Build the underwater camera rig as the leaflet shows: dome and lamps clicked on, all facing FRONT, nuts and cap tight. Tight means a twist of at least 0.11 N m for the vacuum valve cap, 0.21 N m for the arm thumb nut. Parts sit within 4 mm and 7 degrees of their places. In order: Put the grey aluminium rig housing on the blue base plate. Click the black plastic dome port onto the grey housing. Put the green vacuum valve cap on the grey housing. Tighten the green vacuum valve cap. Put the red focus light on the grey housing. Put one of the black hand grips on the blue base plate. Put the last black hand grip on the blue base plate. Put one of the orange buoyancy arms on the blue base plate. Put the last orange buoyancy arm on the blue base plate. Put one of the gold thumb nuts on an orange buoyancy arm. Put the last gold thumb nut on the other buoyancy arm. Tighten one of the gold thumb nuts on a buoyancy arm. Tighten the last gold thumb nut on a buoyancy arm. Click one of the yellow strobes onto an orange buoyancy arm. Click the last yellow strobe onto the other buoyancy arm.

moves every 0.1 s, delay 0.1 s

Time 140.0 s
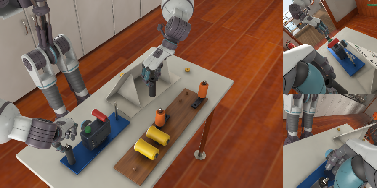C544 R426727417499600503530498595042t521527653i533589655m509590654e320639407 L512704486500600500573499568021t522463653i535422655m509421655e539636611

L445482488e502492484
L445482489t501482495e502493481
L445481489t501483495i498509497m500508496e501492478
L448485490t500484496m500508497e500494477
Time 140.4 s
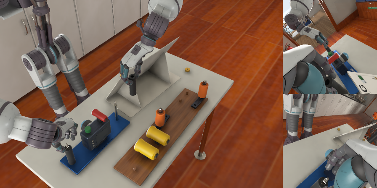C544 R426727417499600503530498595042t521527653i533589655m509590654e320639407 L492698482500600500573499568021t522463653i535422655m509421655e540632605

L454493490e499497477
L466507493t501483495e499504482
L480520496e498511489
L491524499e498513495
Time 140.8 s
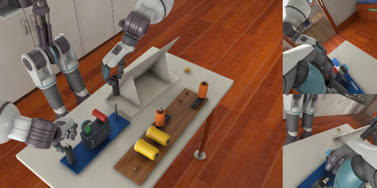C544 R426727417499600503530498595042t521527653i533589655m509590654e320639408 L473696478501600500573499568021t522463654i535422655m509421655e539631595

L498520500
L500512500
hold
hold
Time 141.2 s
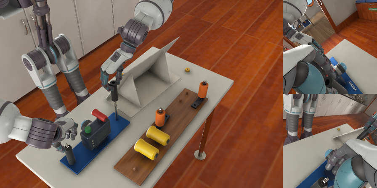C544 R426727417499600503530498595042t521527653i533589655m509590654e320639407 L472703478500600500573500568021t522463653i535422655m509421655e539635594

L500500500
hold
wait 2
L500501501
L500502501499500500500
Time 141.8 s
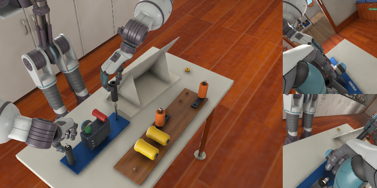C544 R426727417499600503530498595042t521527653i533589655m509590654e320639407 L472703478500600500573500568021t522463653i535422655m509421655e539635594

L501504501
L501505501499500499500
L501508501
L500512501
